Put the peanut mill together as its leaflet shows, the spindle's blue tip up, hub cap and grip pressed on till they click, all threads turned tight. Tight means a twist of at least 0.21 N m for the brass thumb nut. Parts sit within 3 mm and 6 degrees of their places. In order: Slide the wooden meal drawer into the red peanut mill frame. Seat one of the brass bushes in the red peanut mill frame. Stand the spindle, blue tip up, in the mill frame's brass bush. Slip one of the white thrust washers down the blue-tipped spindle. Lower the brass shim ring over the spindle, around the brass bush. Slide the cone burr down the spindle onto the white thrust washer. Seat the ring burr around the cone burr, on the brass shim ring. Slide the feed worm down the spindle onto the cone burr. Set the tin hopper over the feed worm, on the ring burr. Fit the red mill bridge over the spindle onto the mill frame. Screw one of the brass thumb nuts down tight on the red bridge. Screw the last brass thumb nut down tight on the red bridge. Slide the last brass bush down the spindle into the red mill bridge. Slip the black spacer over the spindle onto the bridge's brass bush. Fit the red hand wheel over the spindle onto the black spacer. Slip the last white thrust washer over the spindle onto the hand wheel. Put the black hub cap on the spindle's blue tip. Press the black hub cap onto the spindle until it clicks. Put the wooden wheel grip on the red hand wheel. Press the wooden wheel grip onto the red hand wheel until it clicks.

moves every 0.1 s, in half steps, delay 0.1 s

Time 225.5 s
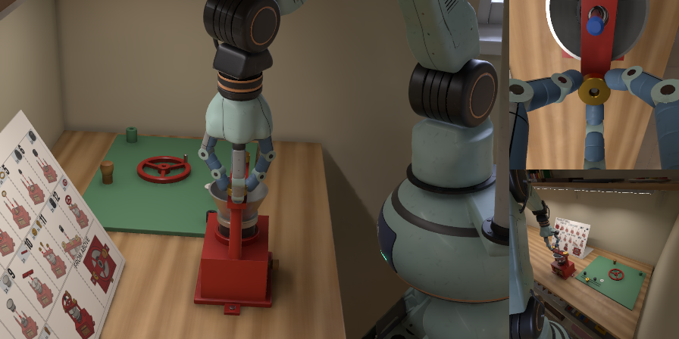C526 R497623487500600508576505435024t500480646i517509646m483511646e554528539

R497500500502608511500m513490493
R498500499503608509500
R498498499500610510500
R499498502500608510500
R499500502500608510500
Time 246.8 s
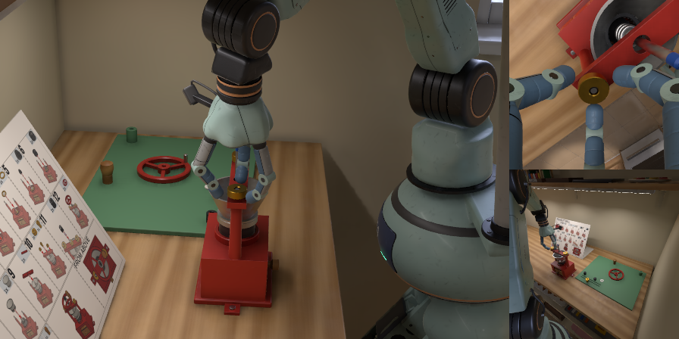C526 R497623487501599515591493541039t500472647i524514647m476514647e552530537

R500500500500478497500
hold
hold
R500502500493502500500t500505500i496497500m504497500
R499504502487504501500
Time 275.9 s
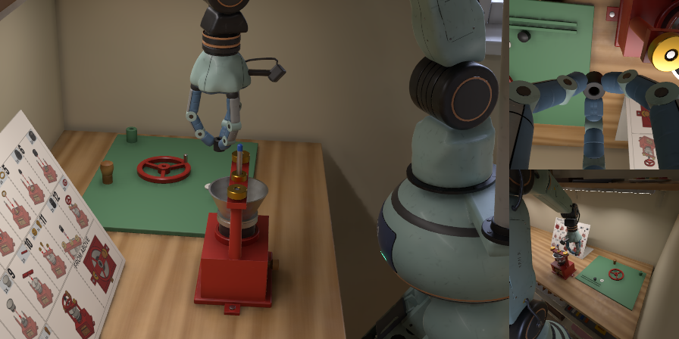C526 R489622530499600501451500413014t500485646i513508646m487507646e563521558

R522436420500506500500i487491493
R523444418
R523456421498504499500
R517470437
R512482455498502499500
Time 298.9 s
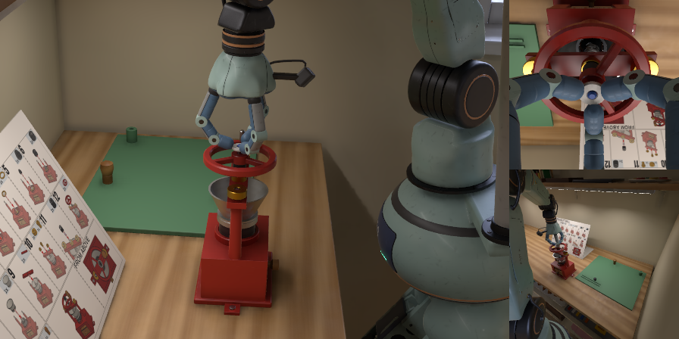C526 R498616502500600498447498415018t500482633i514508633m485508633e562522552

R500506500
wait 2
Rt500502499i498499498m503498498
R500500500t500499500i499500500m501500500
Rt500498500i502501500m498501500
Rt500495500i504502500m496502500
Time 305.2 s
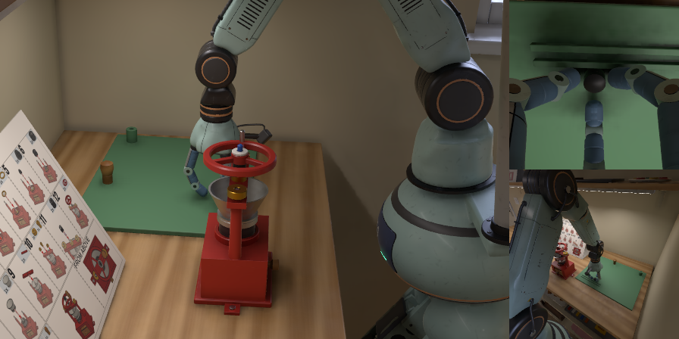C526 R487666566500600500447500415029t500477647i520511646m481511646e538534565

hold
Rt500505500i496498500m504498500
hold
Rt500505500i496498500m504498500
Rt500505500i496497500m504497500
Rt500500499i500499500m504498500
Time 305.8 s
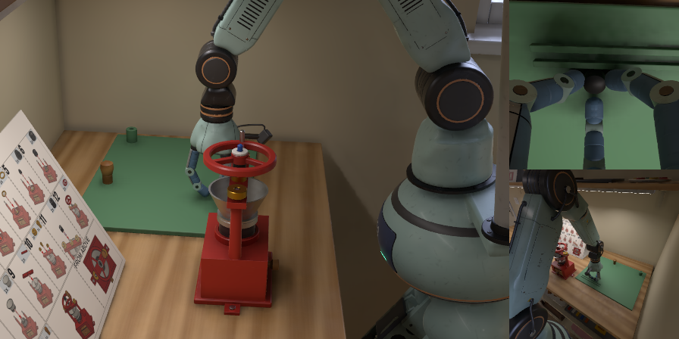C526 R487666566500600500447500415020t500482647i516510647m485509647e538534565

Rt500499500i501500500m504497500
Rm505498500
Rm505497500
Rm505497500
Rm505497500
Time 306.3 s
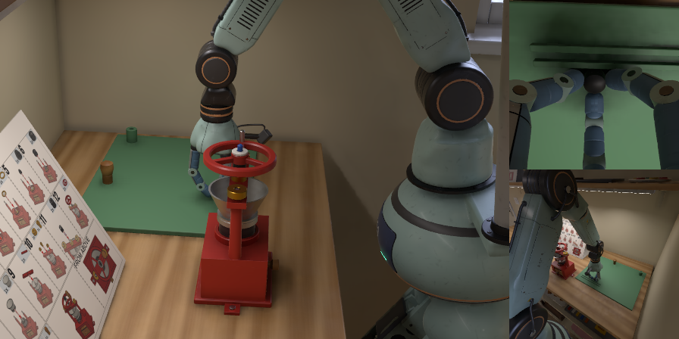C526 R487666566500600500447500415018t500481647i517510647m490506647e538534565

Rt500504499i495497498m504498498
Rt500508497i490494496m507496495
Rt500510495i487492493m511494492
Ri488493494m510494493
R501484498
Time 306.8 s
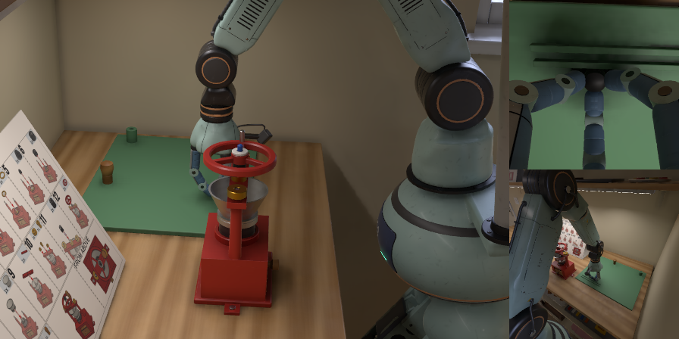C526 R487666566500600500447500415013t500483646i516509647m493504646e538534565

R501458498
R502432490
R503414478
R505410465t500509496i488492493
R506410453t500511495i486491492m511494493
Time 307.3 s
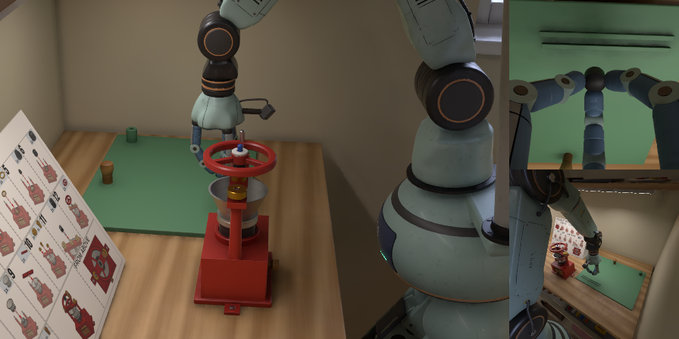C526 R488648562500600500447500415013t500483646i516509646m493504646e551526563

R506414446t500512495i484491492m513493492
R508418440t500513494i484490491m513493491
R509424435
R510428434t500512494
R510428429
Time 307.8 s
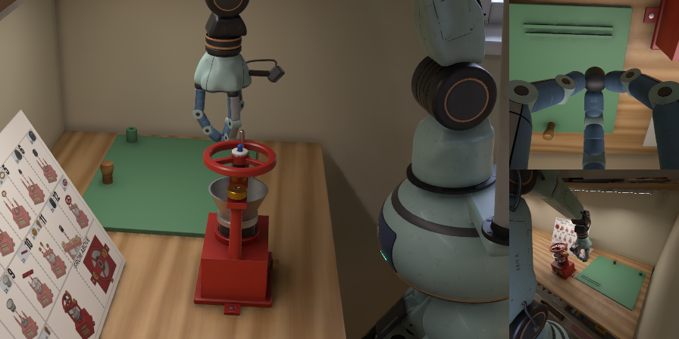C526 R490627547500600500447500415012t500483646i515510646m494503645e562521561

R510432426
R509436424
R510438419
R511444418
R512448416i484489490m512494492
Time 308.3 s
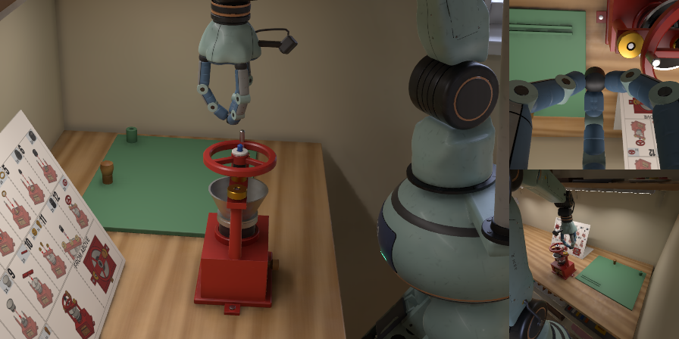C526 R493608523500600500447500415012t500483646i515510646m494503645e568520559

R512456416500500500500
R512468413
R510488429
R506512456
R502520480t500510495i487490492m510496494
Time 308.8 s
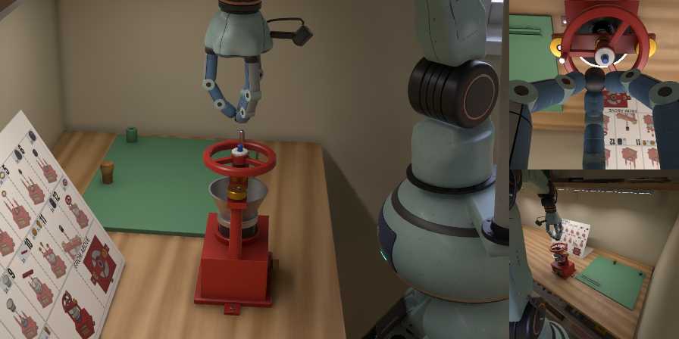C526 R496601504500600501447501415012t500483646i515510646m494504645e565521554

R500512493t500508496i489491494m507497496
hold
Rt500509496
Ri489491494
R500508500498500496500
R497524500497500491500
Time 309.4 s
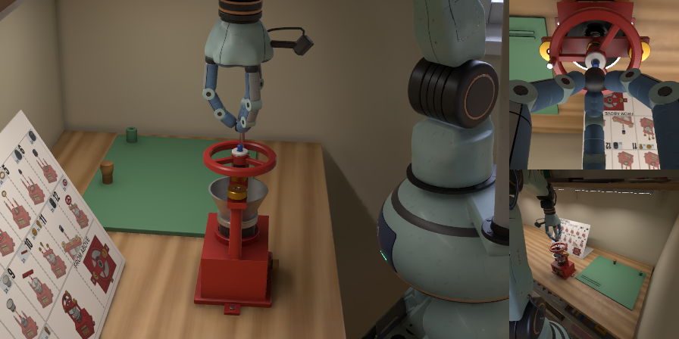C526 R496603503500600500447500415013t500483646i515510646m493504645e564521553

R496530499498500489500
R496526499499500492500
R499520502
R502518501
R500512500
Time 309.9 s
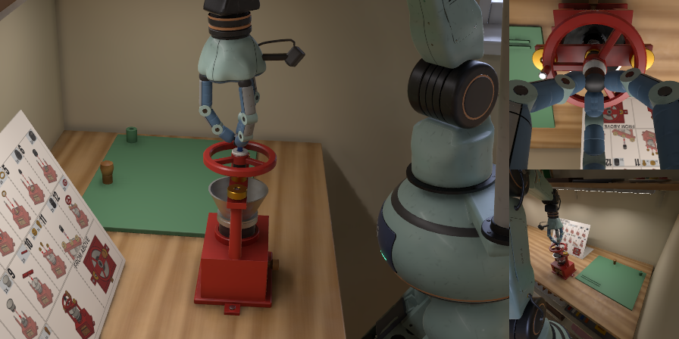C526 R496610503507600498447502415013t500483646i515509646m493504645e560523551

R500506500
hold
Rt500510495i487490492m509496495
Rt500512495i485489491m510495495
Rt500506497i492494496m505497497
Rt500499500i500500501m500500501
Rt500498500i502501500m498501500
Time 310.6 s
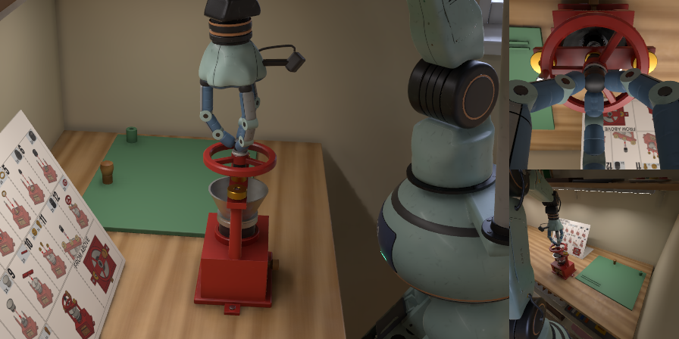C526 R496611503507600498447502415015t500482646i516510647m492504646e560523551

Rt500496500i503502500m497502500
hold
hold
Rt500501500i500499500m493504500
Rm492504501
R501494498500500503500t500501501m493504501
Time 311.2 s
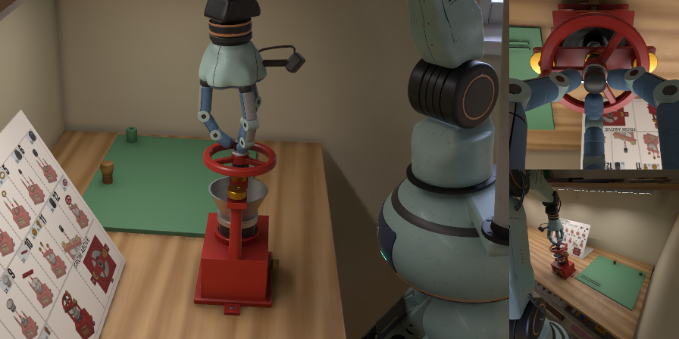C526 R496611503507600498447502415022t500479646i519511647m487507646e560523551

R507484497501500506500
R511478498501500508500t500499500
R510480500503500509500
R507486500503500507500
hold
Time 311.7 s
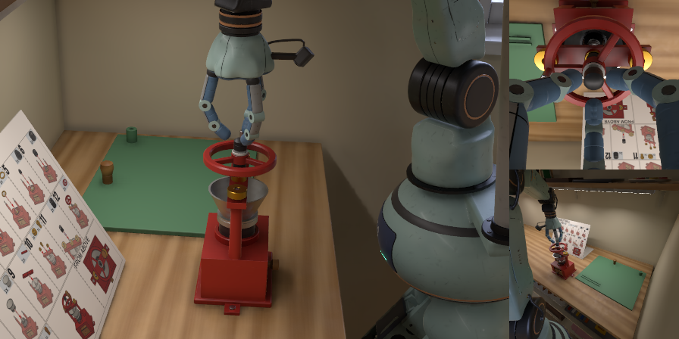C526 R498607502501600500447500415026t500479646i518510647m482510647e564522553

hold
hold
Rt500511500i490495500m510495500
hold
Rt500509500
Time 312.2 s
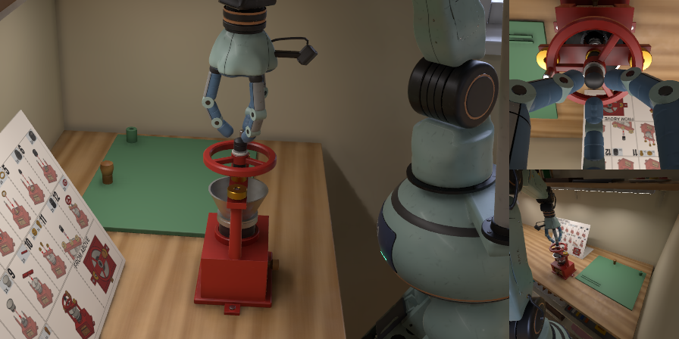C526 R498607502500600500447500415012t500487647i512507647m488507647e564521553

hold
Ri499499500
hold
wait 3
R500510500
R500520500
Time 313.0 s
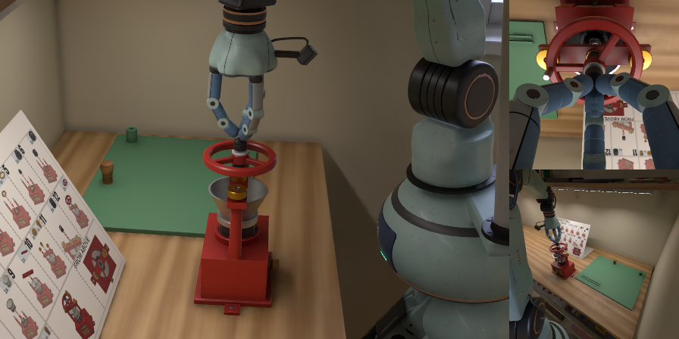C526 R498607502500600500447500415004t500490647i509505647m492505647e564521553

R500524500
R502526501
R500530500i498498499m501498499
R500536500t500500501i496497498m501497499
Rt500500502i495495498m502496499
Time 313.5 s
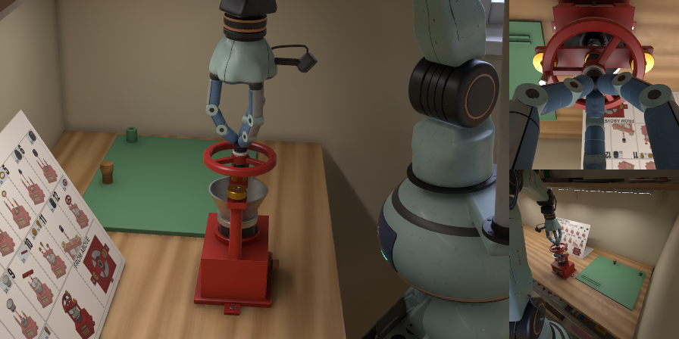C526 R498609502499600499447499415006t500490646i510506647m491506646e564521553

R500534500t500499503i494494499m502495500
Ri493492498m503493499
hold
R500532500
R500516500
R500498500
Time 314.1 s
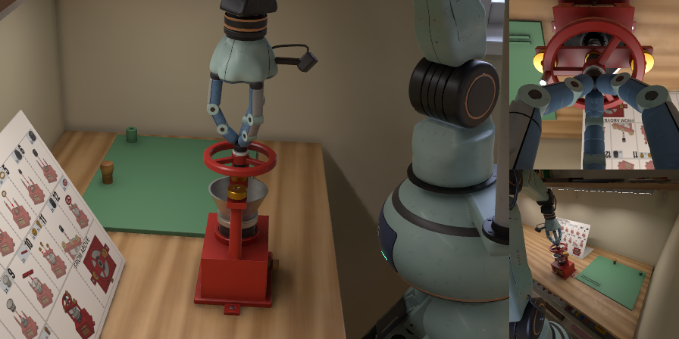C526 R498609502499600499447499415005t500490647i509506648m491506647e564521553

R500484500t500500499i499499498m501500499
R500476500t500502496i499500496m503502498
R500480500i501503499m501503500
Rt500500499m500501500
R500500500t500499501i501501501
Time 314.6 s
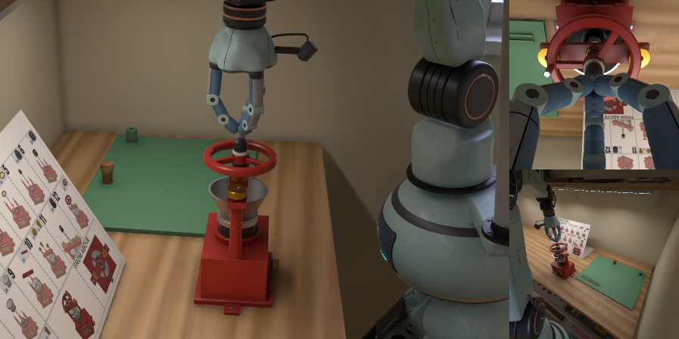C526 R498605502500600500447500415002t500491645i508504645m493505646e565521553

Rm499500500
R498498503t500492501i507504501m493504500
R488488514t500482501i516509501m483509501
R476482527
R459498549m489506500
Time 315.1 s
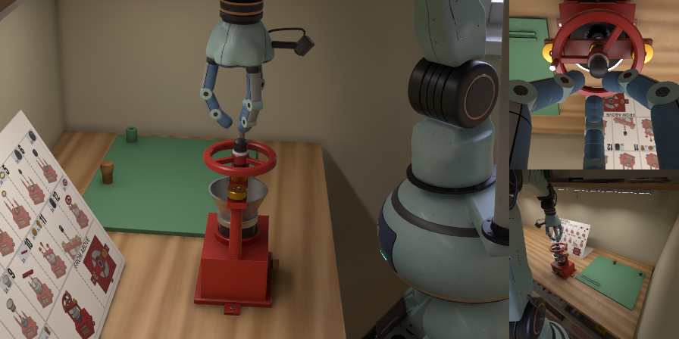C526 R496603504500600500447500415026t500478647i517510647m483510647e565521554

R443522568
R437538573i502501500
R436544575
R440544573
R440544573
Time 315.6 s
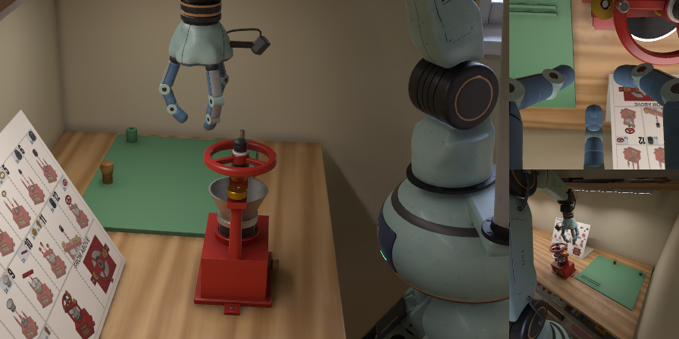C526 R480611523501600500447500415040t500472647i524514647m475514646e558523555

R438546571
R438548571
R439548570
R441550571
R441548571
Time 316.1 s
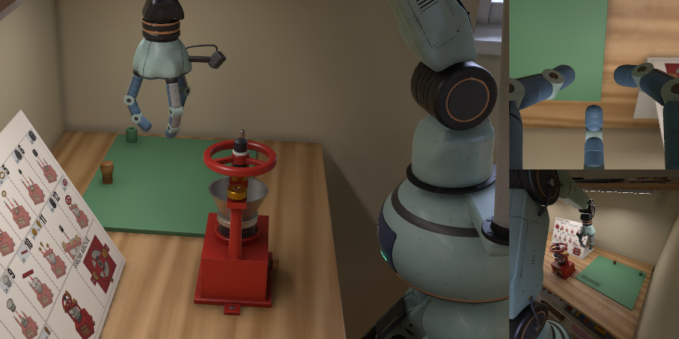C526 R464623542501600500447500415041t500472647i525514647m475514646e545530557

R439548570
R440550568
R440550568
R441550571
R442550569499500502500
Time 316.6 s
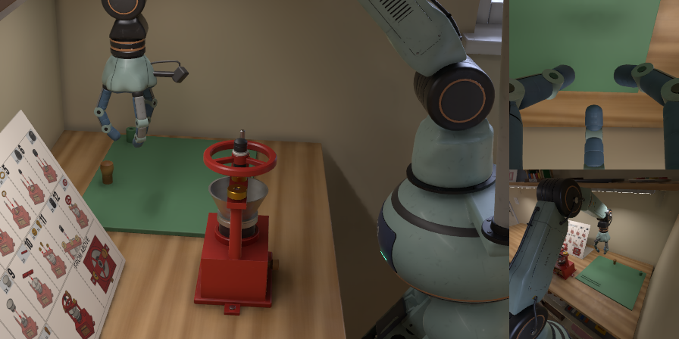C526 R447637562501600500447500415041t500472647i525514647m475514646e529541562

R443550568
R447546563
R459536549
R474524531
R487512515
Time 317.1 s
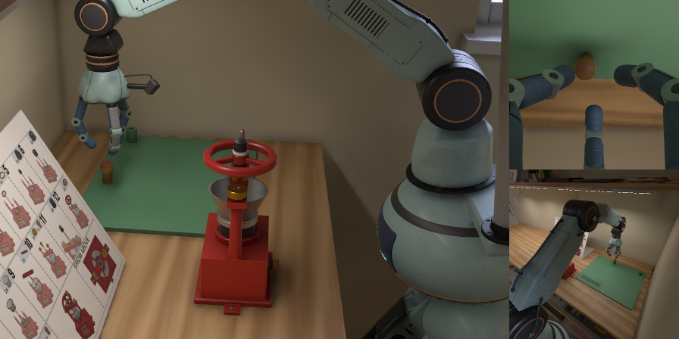C526 R433649578500600499447500415041t500472647i525514647m475514646e515557570

hold
hold
hold
R500518503
R501536506
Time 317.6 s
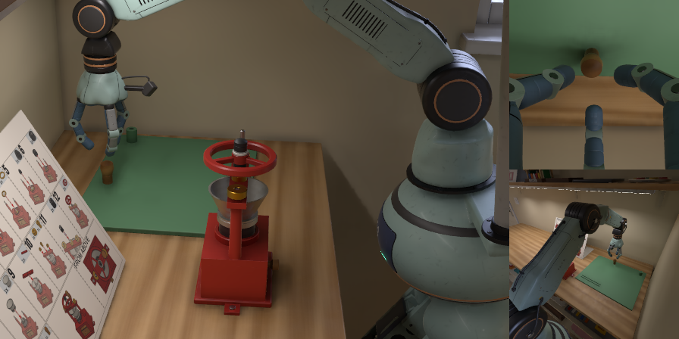C526 R433651579500600500447500415041t500472647i525514647m475514646e514558571

R500548503
R502548501
R500540500
R500526500
R500512500
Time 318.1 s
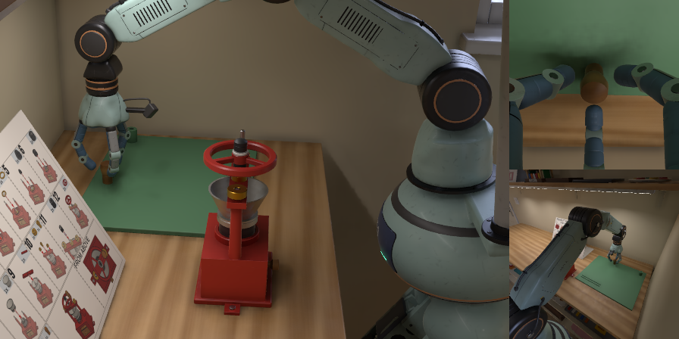C526 R433661580500600500447500415041t500472647i525514647m475514646e512562571

hold
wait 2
Rt500506500i495497500m504498500
hold
Rt500506500i495497500m504498500
Rt500506499i495497499m504498500
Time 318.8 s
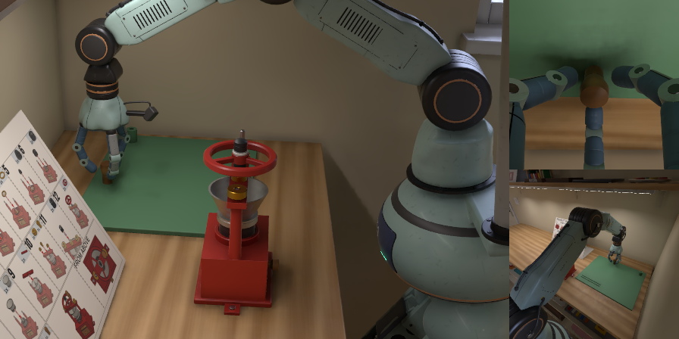C526 R433662580500600500447500415032t500477647i521512647m478513646e511563571

Rt500506500i495497500m504498500
Rt500505500i496497500m504498500
Rt500505500i496497500m504497500
Rt500504498i495497497m504497498
Rt500509495i488493493m512493494
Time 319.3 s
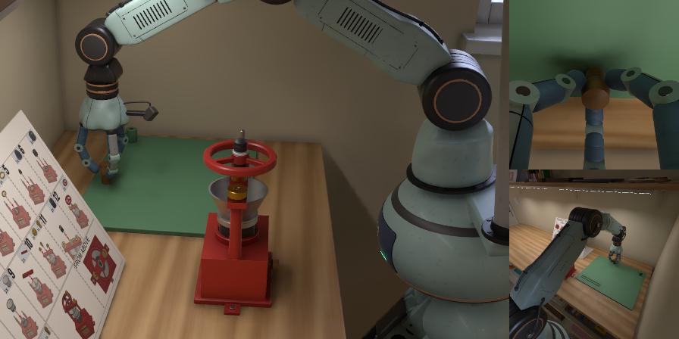C526 R433662580500600500447500415023t500483647i517510647m481511647e511563571

Rt500515492i481489488m519489489
R506488495t500516491i480489488m520489488
R517468483t500515492i481489489
R532448468m519489489
R548438453
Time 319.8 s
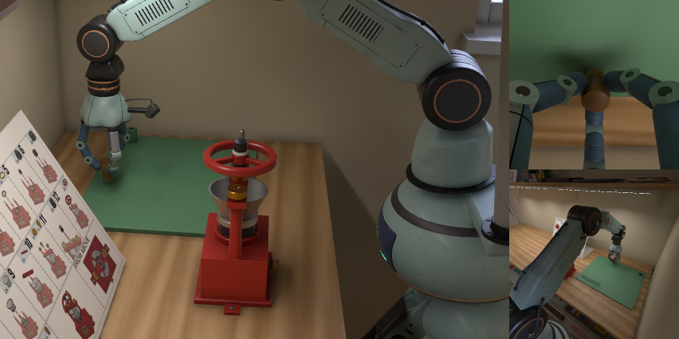C526 R435658577500600500447500415019t500485646i515509646m483510646e515556569

R556436444
R558438441
R559440443
R560440442
R561440440
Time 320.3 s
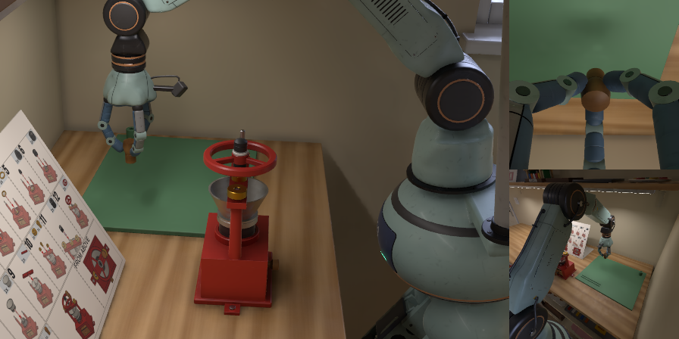C526 R451640562499600500447499415019t500485646i515509646m483510646e532539562

R561440440
R559440439
R558442441
R561442440
R561442440
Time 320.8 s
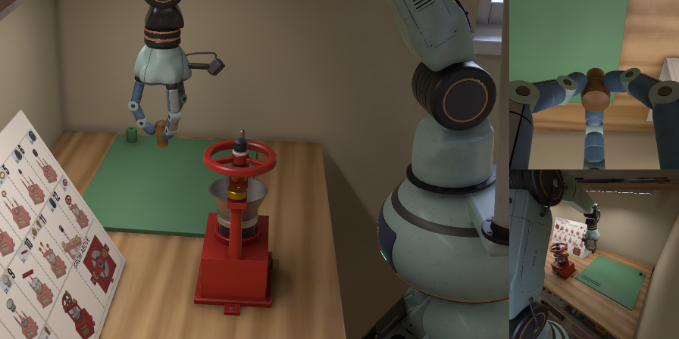C526 R466626547499600500447500415019t500485646i515509646m483510646e545529559

R562442439
R559446439
R559444439
R559444439501500498500
R559448439
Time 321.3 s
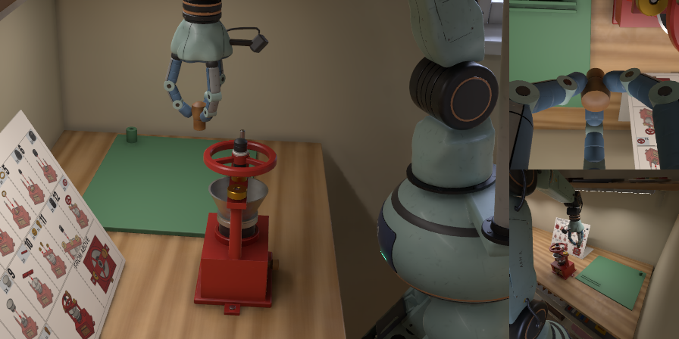C526 R483610530499600500447500415019t500485646i515509646m483510646e562522558

R558454441
R550462449
R538476463
R523490477
hold
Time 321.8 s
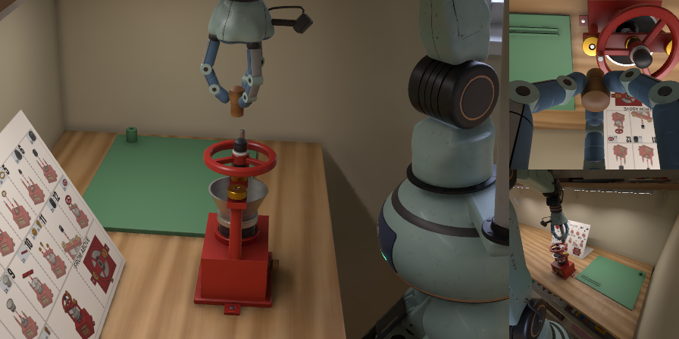C526 R497599516499600501447500415019t500485646i515509646m483510646e571519559

hold
hold
hold
R502518501499500502500
R504534505
